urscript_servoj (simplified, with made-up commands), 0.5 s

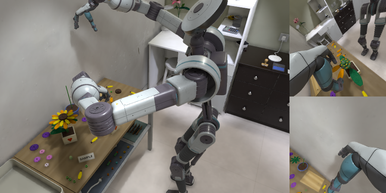R joints 111 36 -71 87 -112 90 -132, 805 -133 633, 0 0 -100, 100 0 0, 119, tips 21 -14 152, 30 130 154, 6 130 155. L joints 98 48 -97 100 113 -67 -70, 605 151 246, 5 12 -99, 41 90 13, 40, tips 22 -17 145, 22 -99 146, 9 -54 92. Torso joints 545. Base. Camera -27 1146 1271, 24 -73 -64, -95 -31 0
right: servoj([1.9423, 0.6197, -1.2470, 1.5250, -1.9633, 1.5725, -2.3021])
right: rq_move(0)
right: set_thumb([0.021, -0.014, 0.152])
right: set_index([0.030, 0.130, 0.154])
right: set_middle([0.006, 0.130, 0.155])
left: servoj([1.7019, 0.8393, -1.7016, 1.7450, 1.9758, -1.1763, -1.2215])
left: rq_move(170)
left: set_thumb([0.022, -0.017, 0.145])
left: set_index([0.022, -0.099, 0.146])
left: set_middle([0.009, -0.054, 0.092])
set_torso([0.545])
set_base([0.000, 0.000, 0.0000])

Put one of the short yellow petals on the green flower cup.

right: servoj([1.9410, 0.6206, -1.2471, 1.5248, -1.9631, 1.5713, -2.3028])
left: servoj([1.6897, 0.7539, -1.7163, 1.7531, 1.9497, -1.1001, -1.1205])
left: rq_move(215)
left: set_thumb([0.024, -0.032, 0.133])
left: set_index([0.026, -0.083, 0.135])
left: set_middle([0.009, -0.054, 0.093])
set_base([0.000, 0.000, -0.0001])
